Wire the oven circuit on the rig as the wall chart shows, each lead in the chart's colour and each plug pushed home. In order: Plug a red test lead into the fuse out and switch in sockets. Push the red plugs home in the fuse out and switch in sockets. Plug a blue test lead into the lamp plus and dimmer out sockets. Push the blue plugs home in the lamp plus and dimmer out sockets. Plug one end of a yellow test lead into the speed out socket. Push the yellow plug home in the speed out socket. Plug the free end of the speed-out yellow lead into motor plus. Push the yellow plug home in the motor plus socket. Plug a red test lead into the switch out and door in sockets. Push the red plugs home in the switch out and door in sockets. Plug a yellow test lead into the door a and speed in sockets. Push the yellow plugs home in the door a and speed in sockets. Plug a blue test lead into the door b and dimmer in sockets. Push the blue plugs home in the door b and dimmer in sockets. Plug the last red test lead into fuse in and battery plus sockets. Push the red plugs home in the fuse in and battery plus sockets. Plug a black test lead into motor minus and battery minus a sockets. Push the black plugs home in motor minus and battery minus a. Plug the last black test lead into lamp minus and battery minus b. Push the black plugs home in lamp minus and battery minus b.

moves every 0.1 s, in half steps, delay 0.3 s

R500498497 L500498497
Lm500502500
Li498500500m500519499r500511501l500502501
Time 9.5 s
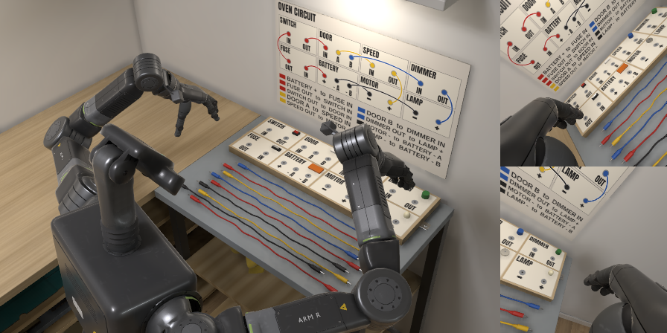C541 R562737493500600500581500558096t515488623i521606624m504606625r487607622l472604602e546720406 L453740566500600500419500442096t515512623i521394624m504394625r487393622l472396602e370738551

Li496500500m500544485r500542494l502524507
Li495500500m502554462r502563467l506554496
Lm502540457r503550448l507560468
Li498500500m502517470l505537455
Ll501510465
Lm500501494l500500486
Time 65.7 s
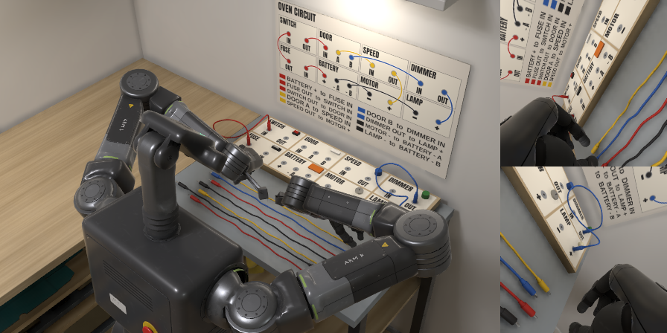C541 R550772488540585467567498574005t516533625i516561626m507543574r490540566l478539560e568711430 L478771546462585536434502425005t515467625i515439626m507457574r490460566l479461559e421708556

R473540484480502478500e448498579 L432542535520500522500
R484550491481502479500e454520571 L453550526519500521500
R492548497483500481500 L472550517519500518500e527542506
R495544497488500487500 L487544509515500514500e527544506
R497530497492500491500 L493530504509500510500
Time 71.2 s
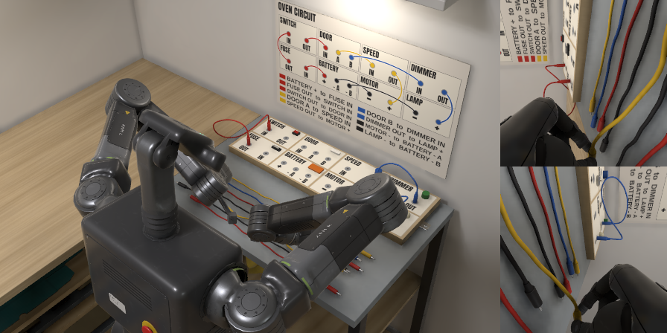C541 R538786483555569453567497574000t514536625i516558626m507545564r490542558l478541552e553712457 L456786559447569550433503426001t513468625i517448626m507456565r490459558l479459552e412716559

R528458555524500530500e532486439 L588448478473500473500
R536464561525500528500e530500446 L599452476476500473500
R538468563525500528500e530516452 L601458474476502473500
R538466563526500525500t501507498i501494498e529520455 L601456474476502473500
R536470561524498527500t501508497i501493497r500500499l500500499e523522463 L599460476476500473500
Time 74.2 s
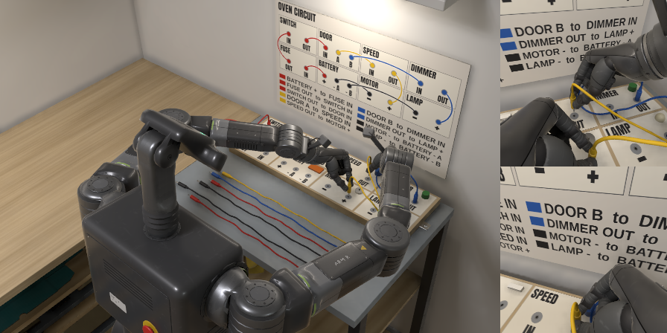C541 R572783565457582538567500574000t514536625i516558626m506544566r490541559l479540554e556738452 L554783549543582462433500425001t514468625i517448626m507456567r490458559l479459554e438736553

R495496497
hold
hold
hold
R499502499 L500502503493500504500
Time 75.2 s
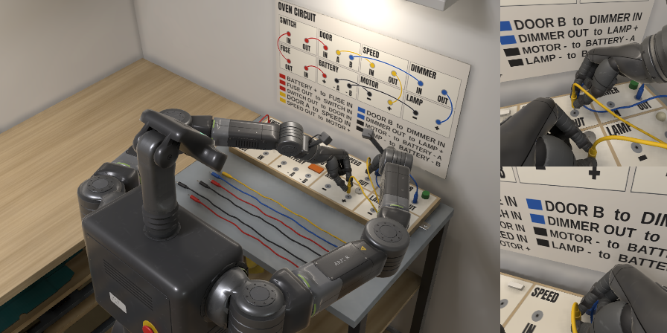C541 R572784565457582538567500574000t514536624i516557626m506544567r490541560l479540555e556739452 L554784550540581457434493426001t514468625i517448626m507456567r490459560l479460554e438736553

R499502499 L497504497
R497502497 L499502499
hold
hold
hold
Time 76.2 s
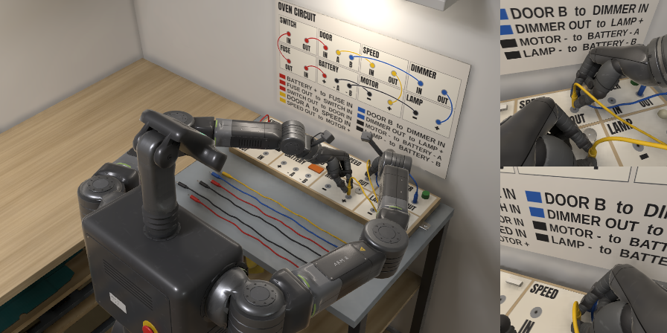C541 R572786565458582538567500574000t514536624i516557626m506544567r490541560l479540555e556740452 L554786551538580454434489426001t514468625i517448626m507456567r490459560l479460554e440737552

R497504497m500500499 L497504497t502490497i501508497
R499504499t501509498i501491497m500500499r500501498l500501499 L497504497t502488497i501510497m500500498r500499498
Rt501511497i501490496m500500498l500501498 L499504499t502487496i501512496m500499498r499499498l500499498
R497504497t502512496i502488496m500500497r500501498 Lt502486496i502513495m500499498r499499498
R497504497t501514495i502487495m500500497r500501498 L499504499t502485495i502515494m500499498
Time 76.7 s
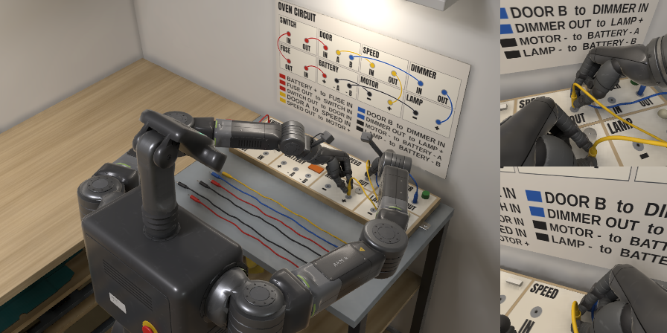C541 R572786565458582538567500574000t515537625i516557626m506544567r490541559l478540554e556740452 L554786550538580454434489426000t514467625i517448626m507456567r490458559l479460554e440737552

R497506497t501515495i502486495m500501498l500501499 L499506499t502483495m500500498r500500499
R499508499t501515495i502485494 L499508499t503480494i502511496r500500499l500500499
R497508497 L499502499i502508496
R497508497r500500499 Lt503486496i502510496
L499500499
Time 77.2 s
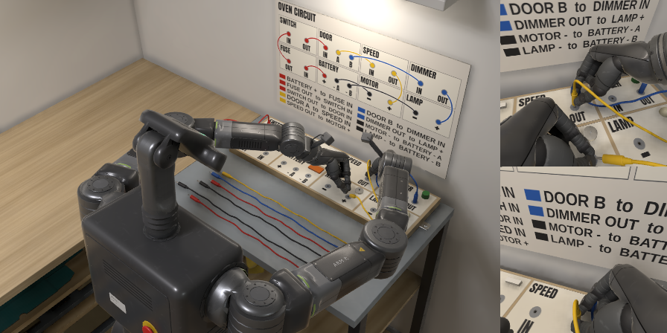C541 R572787565458582538567500574000t515537624i516557626m506545563r490543557l478542552e556740453 L554787550538580454434489426000t513464624i517454624m507455563r490457557l478459552e440737552

L499498499
L499498499i500510496
Li500509496
R499498499 L499498499t502488496i500508496
Lt502489496i500507497
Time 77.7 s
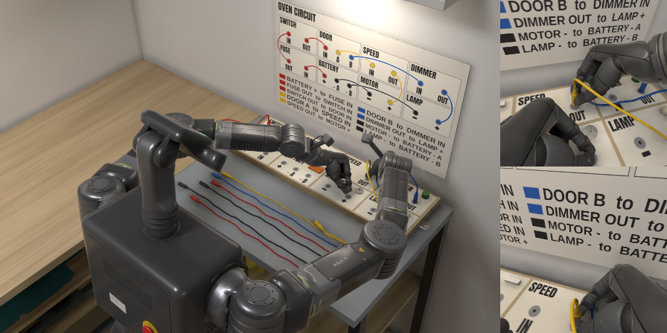C541 R572787565458582538567500574000t515537625i516557626m506545563r490543556l478542551e555741453 L554788550538580454434489426000t514462624i519453624m507455563r490457556l478459551e440738552

Lt503489496i501506497m500500501l501500501
Lt503489496
Li501506497
Lt501496498i499498500m500499498r500499499l500499499
Rt501514495i502486495 Lt501498499i499496501m500500501r500500501l500500501
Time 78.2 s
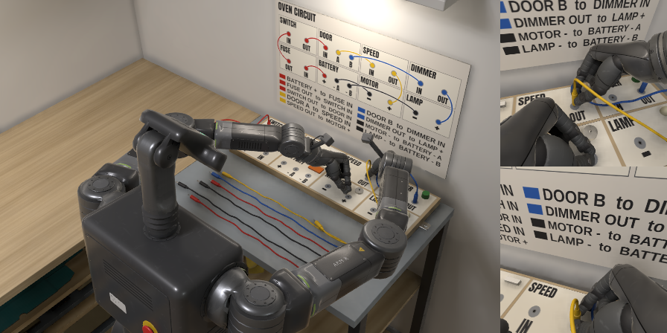C541 R572787565457582538567500574000t515537625i516557625m506545563r490543556l478542551e555741453 L554788550538580454434489426000t513462624i519454624m507455563r490457556l478459551e440738552

Rt501508497i501492497m500500502r500498502l501498502 Lm500501502r500501502l500501502
Rt500500499i500500499m500499507r500498507l502496504 Lm500501504r500501503
Rt500496500i499504500r500498506l501498507 Lr500501502l501501502
Rt500496500l500499506 Lm500500502r500501502
Ri499503500m500500502r500500502
Ri500501500m500500502r500500502
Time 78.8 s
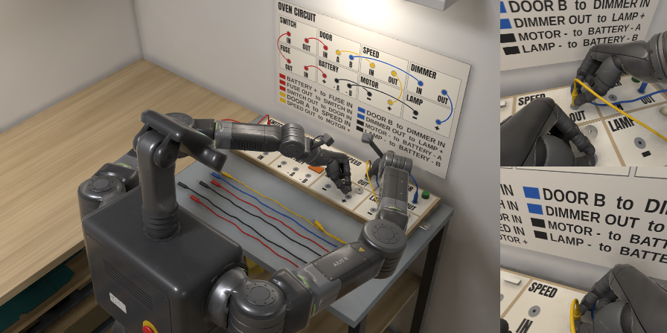C541 R572787565457582538567500574001t515536624i516558625m506544568r490541560l479539554e555741453 L554788551538580454434489426000t513464624i519453624m507456566r490458559l478459553e440738552

Rm500500502r500500502 Lm500500501
R497492497m500500502r500500502
R496486498m500500502r500500502
R494480500 Lt501497499l500500501
R494476500t500501500
R496478498m500499501
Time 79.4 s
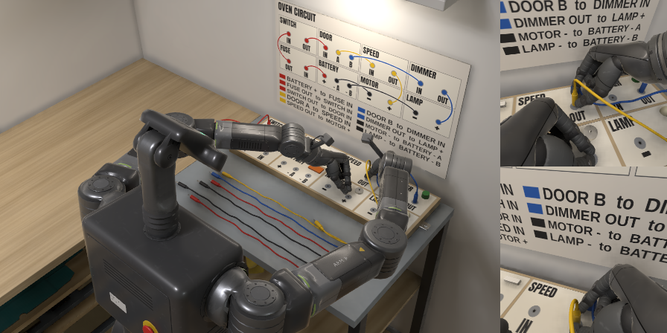C541 R572787565458582538567500574005t515532624i516561625m506544572r490540565l478539559e555741453 L554788551538580454434489426000t513464624i519453624m507456568r490459560l479460554e440738552

hold
R497494497
hold
hold
R499496499t500504500i500496500
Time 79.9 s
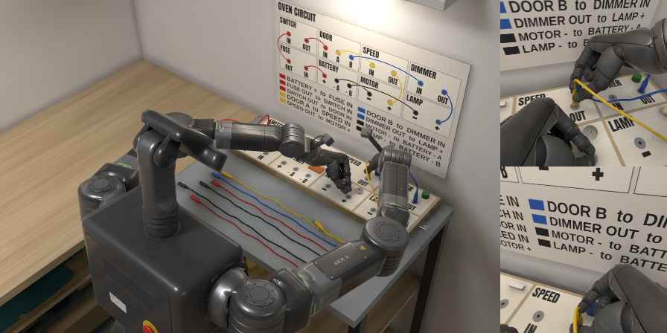C541 R571783566458582538567500574004t515533624i516561625m507543574r490540566l478539559e556739452 L554788551538580454434489426000t513464624i519453624m507456568r490459560l478460555e440738552

Ri500495500
Rt500505500i501495500
Rt500504500i501495500
R499498499t500501500
Rt501505498i501493498m500500499r500500499
Rt501507498i501493498m500500497r500500497l501501498
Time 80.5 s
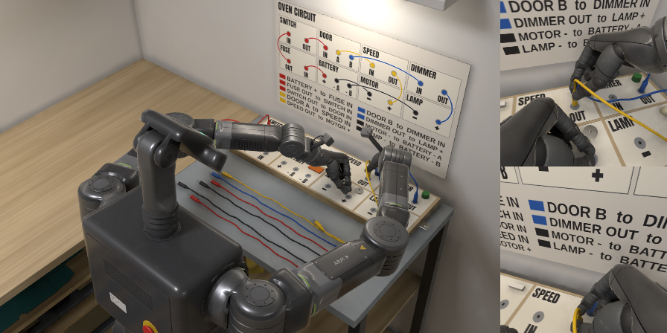C541 R572783566458582538567500574000t515537624i516557626m507543574r490540566l478539559e556739453 L554788551538580454434489426000t513464624i519453624m507456568r490459560l478460555e440738552

hold
Rt500507498i501494498m500500497r500500497l501500497
Rm500500497r500500497l500500498
Ri501493498m500500497l500500498
R497500497t500507498m500500497r500501498l500501498
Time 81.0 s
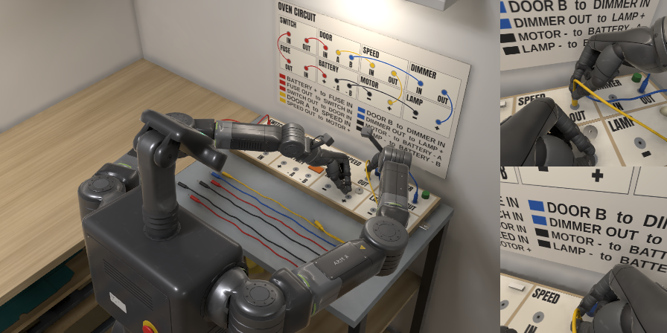C541 R572783566457582538567500574000t515537625i516555626m507543572r490540564l479540558e556739453 L554788551538580454434489426000t513464624i519453624m507456568r490459560l478460555e440738552

R497506497m500501498
R497510497m500501498r500501498
R499514496
R499518496
R499522496
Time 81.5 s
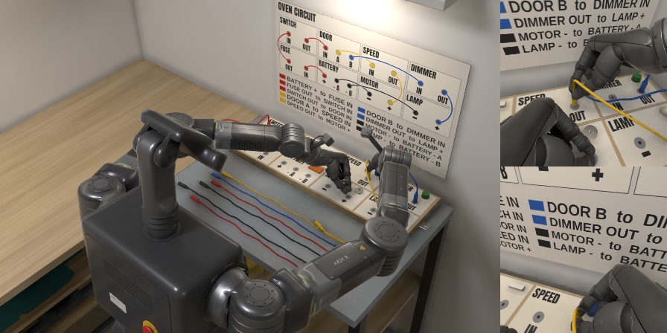C541 R572783566458582538567500574000t515538624i517555626m507544567r490541560l479540554e556739453 L554788550538580454434489426000t513464624i519453624m507456568r490459560l478460555e440738552

R497524494
R497528494
R499528493
R499522496
hold
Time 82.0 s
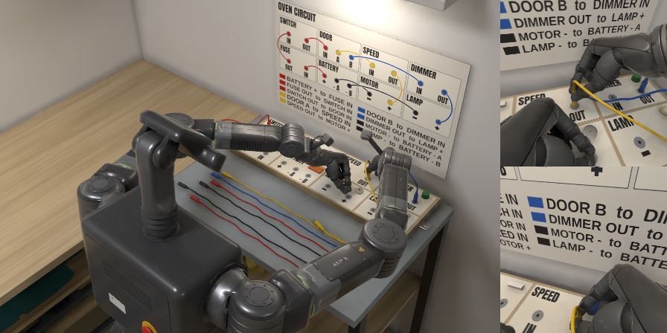C541 R572785566458582539567499574000t517538625i517555626m507544566r490541559l479540554e555740453 L554788550538580454434489426000t513464624i519453624m507456568r490459560l478460555e440738552

hold
R499516496t498506498i500494498m500500501 L499492499i500496500r500500501
R499514496t498502499i499499499m500499503r500500502l500500502 L496486496t501501500i500491502m500501503r500500502l500500502
R499508496t498497499i499504499m500500506r500499504 L493474493t501505500i500485502m500501505r500502503
R499502496t498496500i499506500m500500506l501498503 L491468487503500503500t501506500i499482502m500500505r500502504
R500496494t498496500i499506500m500500505l501498503 L488464484508502506500i498490500r500501503l500500502
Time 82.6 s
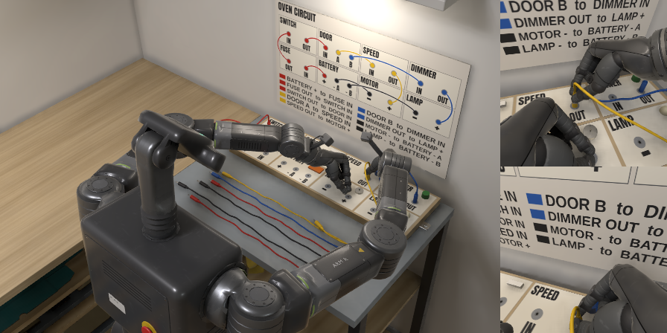C541 R572786566457582539567499574000t517537625i517555626m507544566r490541559l479540554e555741453 L554788550538580454434489426000t513464624i519453624m507456568r490459561l478460555e440738552

R500488494i499504500m500500502r500500502 L486470478515504511500t500501500
R502486493i500501500r500500502 L484476474523506517500i498501499r500499501
R502490493r500500502l500500501 L486482472529508520500
R503492492 L487486474530508521500t501499501l501501501
R505494493l500501501 L486488475530508521500e528458489
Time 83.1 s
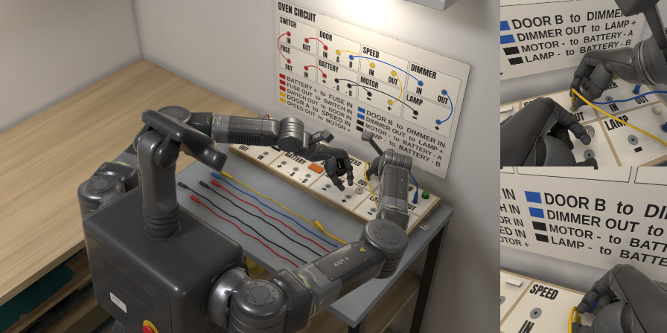C541 R572786565458582538567500574005t515532624i515561626m507544574r491540564l479538558e556740452 L551781548534584458433490426008t514469624i517437626m507456574r490461565l478460558e439733553

R505494493 L486488475531508523500
R503494492 L484488474531508523500
R503492492 L484490474531506523500
R505492493 L484490474531506523500t500499500
R505494493 L486488475531508523500
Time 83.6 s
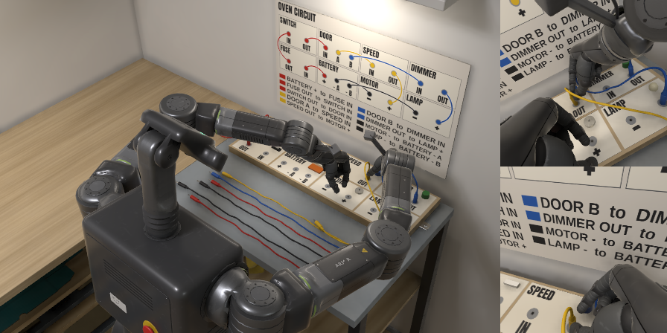C541 R574784564458582538567500574005t515532624i516561626m507544574r491540565l479539559e557740451 L547778542515597480430497429006t515468625i516438625m507456574r490460566l479461559e444723551

R506496492 L486488475530508521500
R503494492 L484494474530508521500e540470470
R502494493 L484498474531508523500
L484506474531508523500
L487514474530506521500
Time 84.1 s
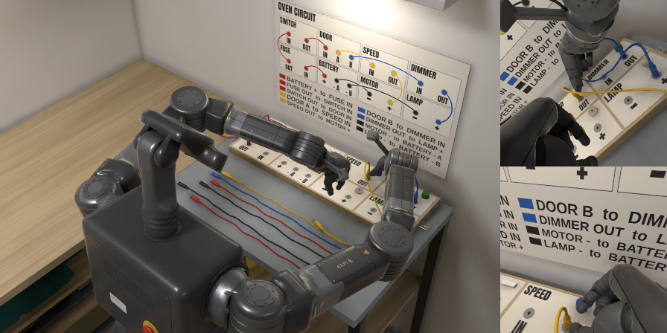C541 R575783563458582538567500574005t515532624i516561626m507544574r491540565l479539560e558739450 L543776537496600507426501433005t515467625i516438625m507456574r490460566l479461559e453715546

L489520475531506523500
L487522477531508523500
L487524477530508521500
L487524477530508521500e539528465
L487526474530506521500e537544467
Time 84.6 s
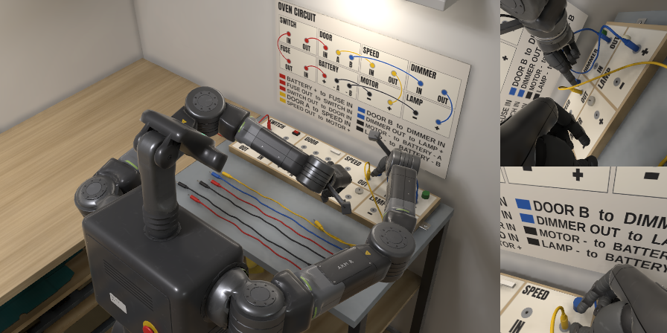C541 R576783562457582538567500574005t515532624i516561626m507544574r491540565l479539560e558739449 L539778532478591535421504439005t515467625i516438625m507456574r490460566l479461559e463711537

L486526475530506521500e536552468
L487524477530508521500e530546468
L487522479529508520500e527548470
L490516482523504514500e518538476
L492512488514502509500e512530484
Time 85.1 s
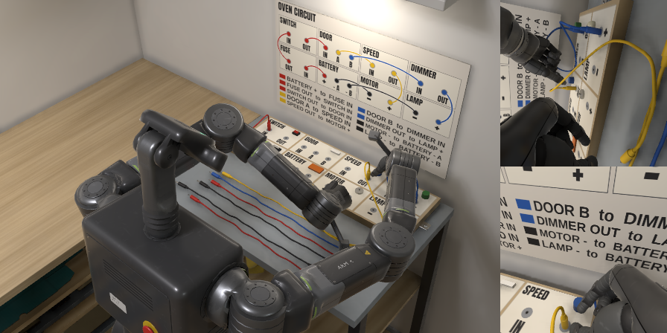C541 R576783562457582538567500574005t515532624i516561626m507544574r491540565l479539560e558739449 L536784527465573559416504445005t515467625i516438625m507456574r490460566l479461559e473718528

L496502496507502505500
L496502498
hold
hold
hold
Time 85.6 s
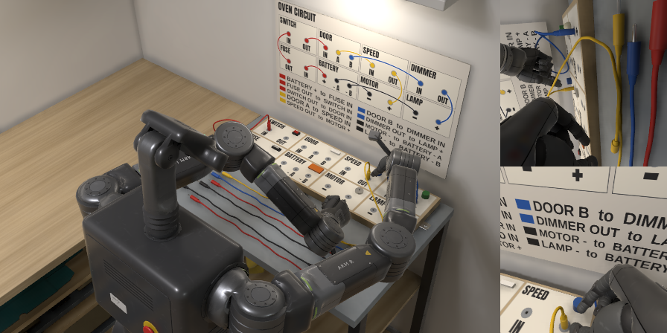C541 R576783562457582538567500574005t515532624i516561626m507544574r491540565l479539560e558739449 L534788524460557571414503449005t515467625i516438625m507456574r490460566l479461559e477726523

hold
L496498501
R497496500
hold
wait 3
L497502503497502500500
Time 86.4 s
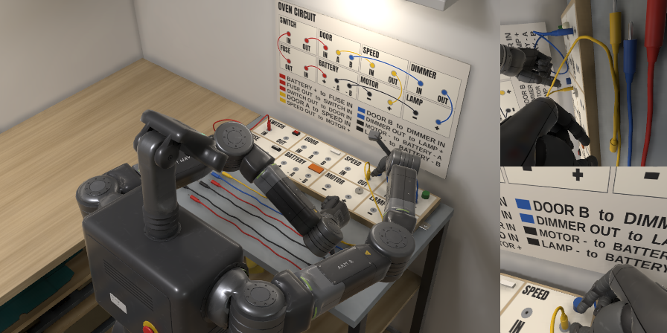C541 R576783562457582538567500574005t515532624i516561626m507544574r491540565l479539560e558739450 L533788524460557571414503449005t515467625i516438625m507456574r490460566l479461559e477726523

L497508503492506500500e486516518
L496518504487510501500e477530528
L495524507484510501500e473538533
L494528505489508499500e479538524
L496526504493504498500e485534513
L497522500497502500500e491528505
L497514500e496524501
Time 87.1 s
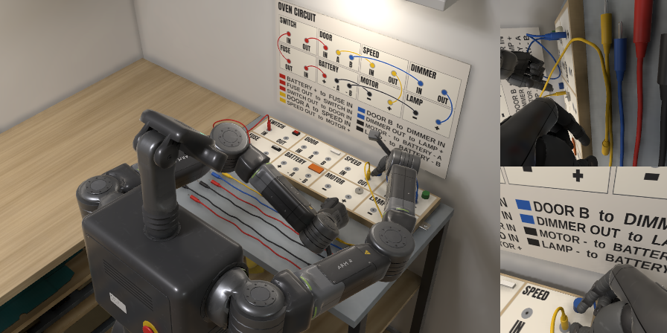C541 R576783562457582538567500574005t515532624i516561626m507544574r491540565l479539560e558739450 L533792525463563569411498454005t515467625i516438625m507456574r490460566l479461559e473730528

L497508500e496522501
L499502501e494518503
Le496512501
Li499500500
Li500501500
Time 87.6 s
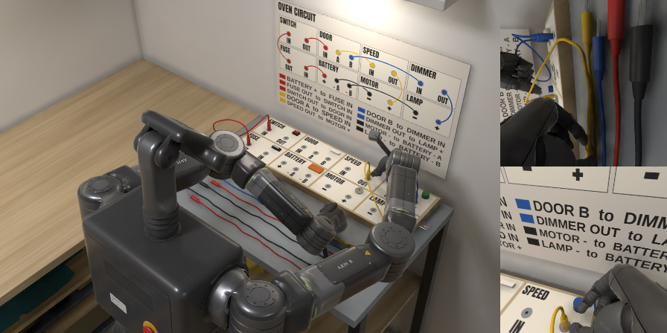C541 R576783562457582538567500574005t515532624i516561626m507544574r491540565l479539560e558739449 L533797525465565567410497456005t515467625i516438625m507456574r490460566l479461559e471738530

Li500502500
hold
hold
Lt501498500i500502500
Lt501494500i501506500
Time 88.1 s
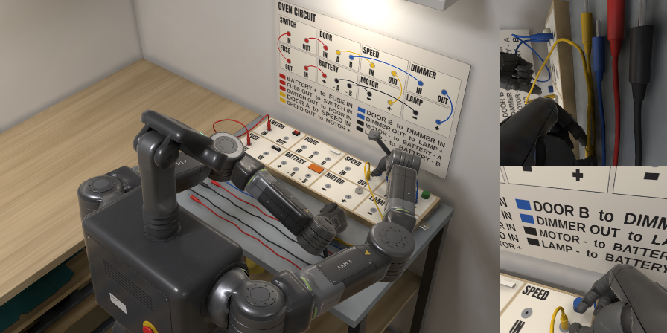C541 R576783562457582538567500574005t515532624i516561626m507544574r491540565l479539560e558739450 L533797525465565568410497456005t515467625i515439625m507456574r490460566l479461559e471739530

hold
Lt500494500i501507500
Lt500496499i501506499
Lt501490497i502512496m500500498r500500498l500500499
Lt501487496i502515495m500500497r500500497l501500497
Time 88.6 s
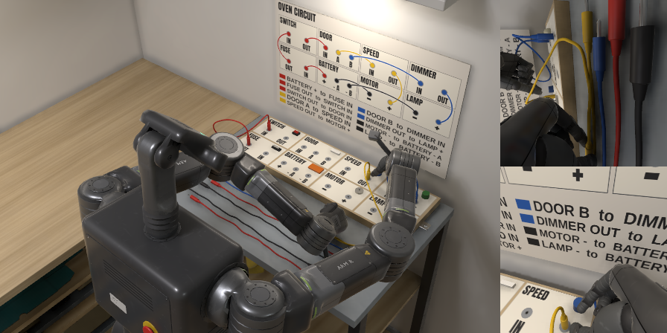C541 R576783562457582538567500574005t515532624i516561626m507544574r491540565l479539560e558739450 L533797525465565568410497456001t515464625i515441626m507456574r490460566l479461559e471739530

Lm500500497
Lm500500497r500500497l501500497
Lm500500497r500500497
Lm500500497l500500498
Lm500500497r500500497l500500498
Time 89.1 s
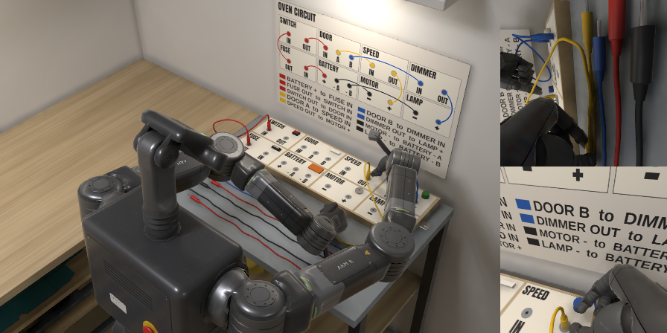C541 R576783562457582538567500574005t515532624i516561626m507544574r491540565l479539560e558739450 L533797525465565568410497456000t515463625i516442627m507456571r490460563l479461557e471739530

L497498500
L497492500m500500497r500499497l500499498
L500482500499500499500e494506505
L503466503495498494500t501490497i502511497m500500497l500499498e487508512
L504456504489498491500t501492498i502509498m500500499r499498500l500499500e486494518
L505454506486496491500m500500502r499499501l500500501e489476518
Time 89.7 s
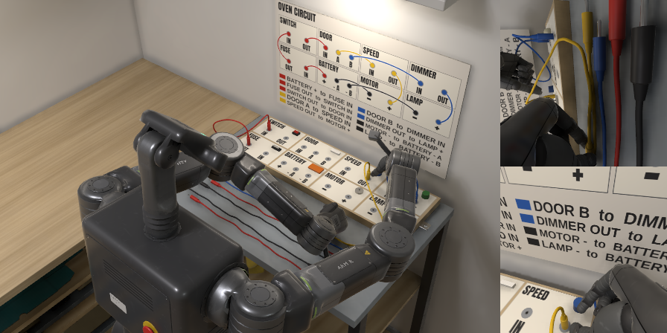C541 R576783562457582538567500574005t515532624i516561626m507544574r491540565l479539560e558739450 L533797525465565567410497456000t515463625i516443627m507456566r490460559l479460553e471739530

L504464504489496491500m500500503r500499502l500500502e492476512
L503478503i501509497m500500503r500500502
L500492500497500497500
hold
hold
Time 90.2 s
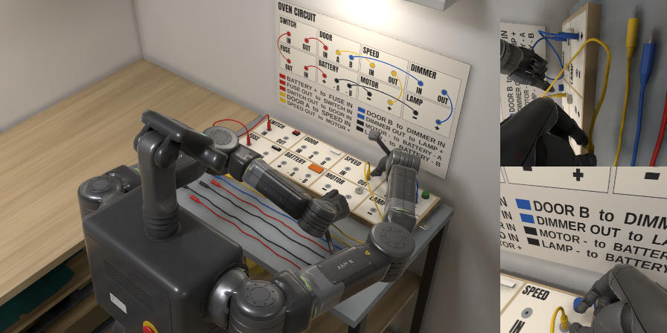C541 R576783562458582538567500574005t515532624i516561626m507544574r491540565l479539560e558739449 L535788526468572561411499454000t514464625i517443627m507456566r490458559l478459553e468736533

hold
hold
L497494503495498497500
L500488506491496492500
L502480511482494486500
L505474514477494480500
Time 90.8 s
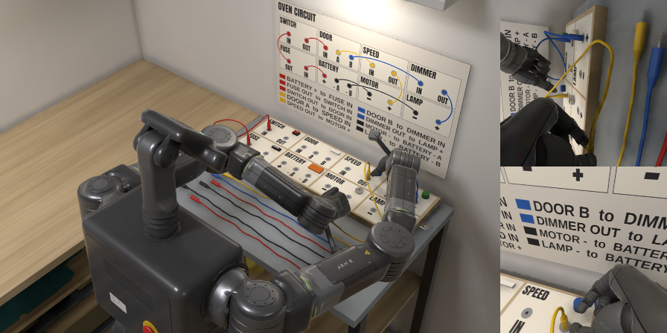C541 R576783562457582538567500574005t515532624i516561626m507544574r491540565l479539560e558739450 L535787526469573560411500454000t514464625i516443627m507456567r490458560l478459554e468736534

L506468519472492477500
L506468519467492476500
L507468520467492476500
L507470520469490474500
L509472522469490474500e468504524
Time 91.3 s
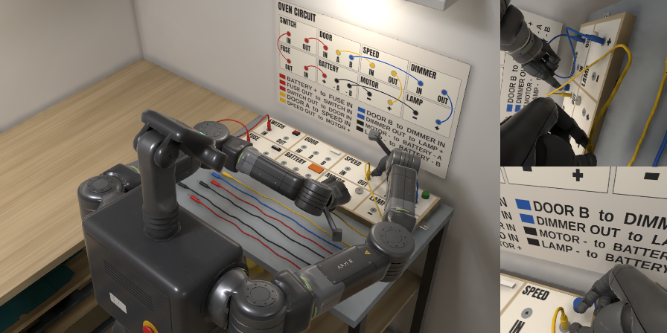C541 R576783562457582538567500574005t515532624i516561626m507544574r491540565l479539560e558739450 L537783528476586546414503450000t514464625i516443627m507456567r490458560l478459554e462736539

L510476523469490474500
L511480528470492476500
L513486529469492474500t502490498i501508498m500500501r500500501l501501501
L514490531469490474500
L514490531469490474500
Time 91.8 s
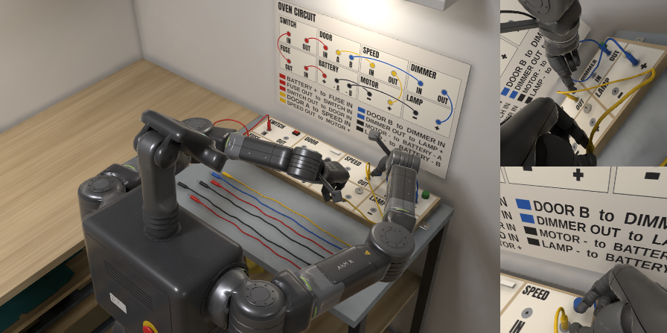C541 R576783562457582538567500574005t515532624i516561626m507544574r491540565l479539560e558739450 L541777533494598518419506441000t514464625i516443627m507456567r490458560l478459554e453737546

L517490531469492474500
L515492529469492474500
L515494529470492476500
L514498531472490477500
L514508528473492479500e482524500
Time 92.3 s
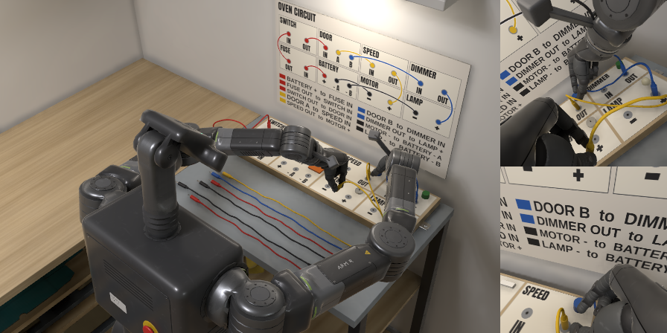C541 R576783562458582538567500574005t515532624i516561626m507544574r491540565l479539560e558739449 L546774540516598491425505434000t515463626i516442627m507456568r490459561l479460555e444744549

L514520525476492482500
L514532522480494483500
L512540516485496486500
L508534512489496491500
L504522507493498493500
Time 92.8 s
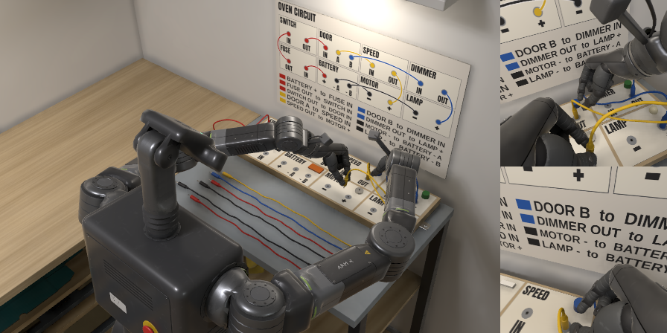C541 R576783562458582538567500574005t515532624i516561626m507544574r491540565l479539560e558739449 L551775546535588469431502427000t515463626i516442627m507456568r490459561l479460555e439750549

L503510503
hold
hold
L499498499500498500500
hold
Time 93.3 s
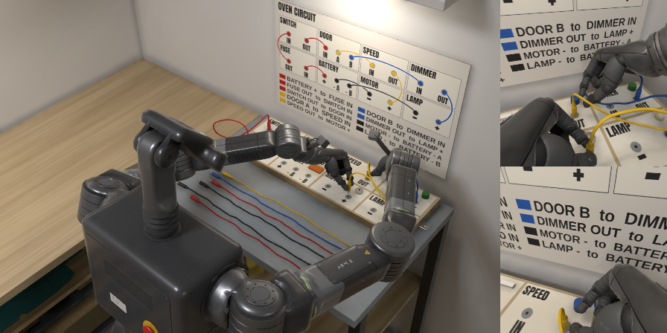C541 R576783562458582538567500574005t515532624i516561626m507544574r491540565l479539560e558739449 L553783549543582462433500426000t515463626i516442627m507456568r490459561l479460555e437757547

hold
hold
hold
hold
L499496496
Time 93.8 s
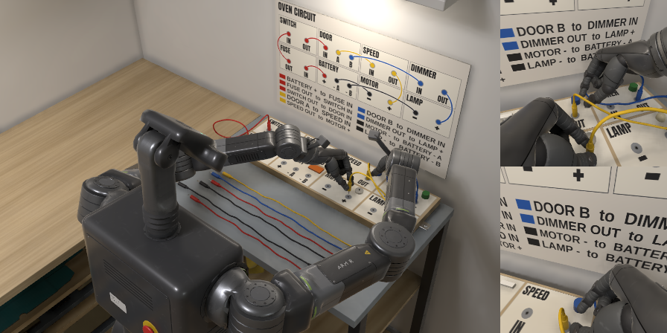C541 R576783562458582538567500574005t515532624i516561626m507544574r491540565l479539560e558739449 L553783549543582462434500425000t515463626i516442627m507456568r490459561l479460555e438757547

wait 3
L499502499497502500500
L499506499496502498500
L496510498496500498500
L496508498497498497500
L499506499
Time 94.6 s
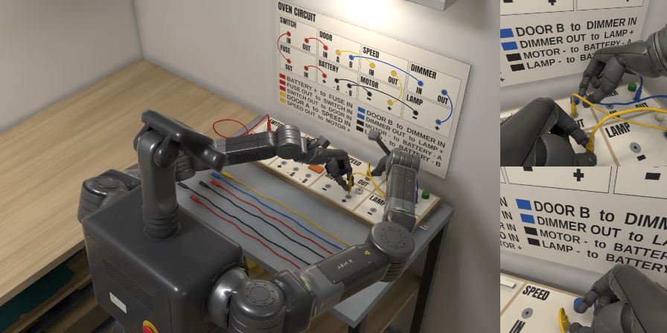C541 R576783562458582538567500574005t515532624i516561626m507544574r491540565l479539560e558739449 L553783549543582461433500425000t515463626i516442627m507456568r490459561l479460555e438757547

L499504499499500499500
L499504499
L499504499
hold
hold
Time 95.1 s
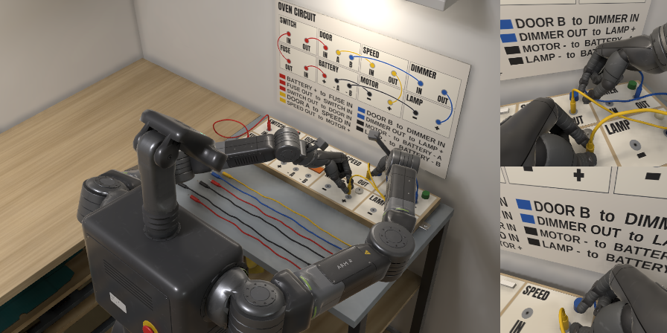C541 R576783562458582538567500574005t515532624i516561626m507544574r491540565l479539560e558739449 L553785549544580460433499425000t515463626i516442627m507456568r490459561l479460555e437759547

hold
hold
L499502499t501491497i501510497
L499504499i501511497m500500499r500500499
L499504499l500500499
L499504499t502489496i502512496l500499499
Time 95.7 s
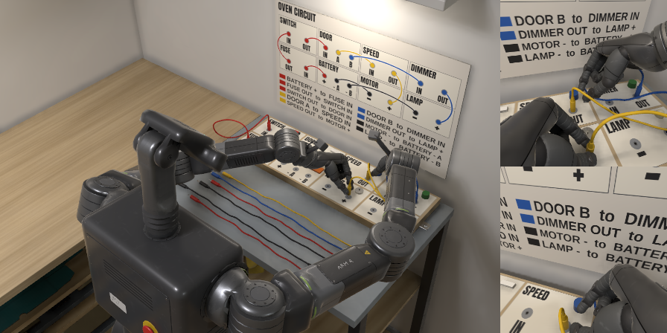C541 R576783562458582538567500574005t515532624i516561626m507544574r491540565l479539560e558739449 L553786549544580459433499425000t515463626i516442627m507456568r490459561l479460555e437759547

Lt502488496i502513496m500500498r500499498l500499498
Lt502486495i502513495m500500497r500499498
L497504497t501485495i502514495r500499497l500499498
L497506497t502484495i503516495m500499498
L496508498t502483494i503516494m500499498
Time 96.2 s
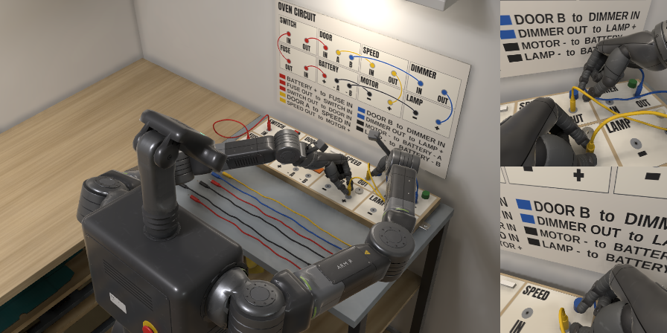C541 R576783562458582538567500574005t515532624i516561626m507544574r491540565l479539560e558739450 L553787549544580459433499425000t515463625i516443627m507456566r490458559l478459553e437759546

L497508500l500500499
L497508500r500499499
hold
hold
hold
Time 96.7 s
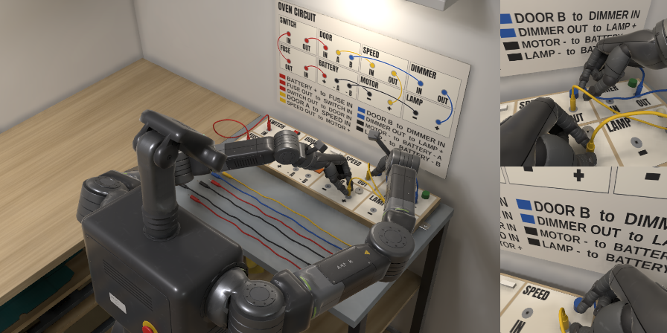C541 R576783562458582538567500574005t515532624i516561626m507544574r491540565l479539560e558739450 L553788549544580459433499425000t515462625i517443627m507455563r490457557l478458551e436760546

L499498499500500500500
hold
hold
hold
L499498499
hold
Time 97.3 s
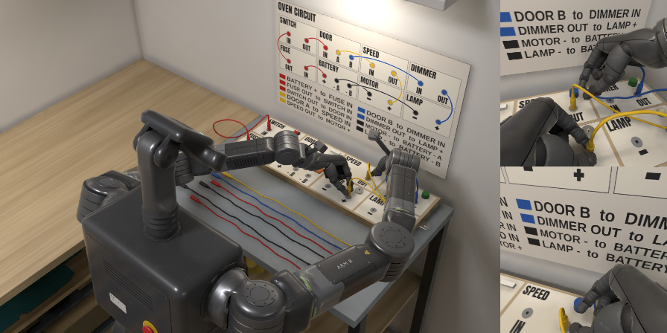C541 R576783562457582538567500574005t515532624i516561626m507544574r491540565l479539560e558739450 L553788549545580459433499425000t515462625i517442627m507455563r490457556l478458551e436760546

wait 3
Lt501491497i501509497
L499500499t500499500i500501500
Lt500501500i500499500
L497500497501500501500t500501500i500499500
Lt500502500i500498500
Lt500502500i500498500
Lt500504500i499496499m500500502r500501502l500501501
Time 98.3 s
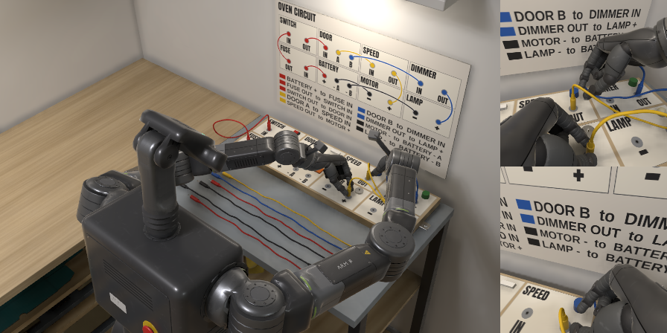C541 R576783562458582538567500574005t515532624i516561626m507544574r491540565l479539560e558739449 L553788549544580459433499425001t515464625i516441627m507455563r490457556l478458551e436760546

Lt500503499i499498499m500501506r500502506l501502505
Lt500501499i499500499m500501504r500501504l500501504
Lm499501506r500502506l501501503
Lm499499504r500501505l500500502
Li500501500r500502503
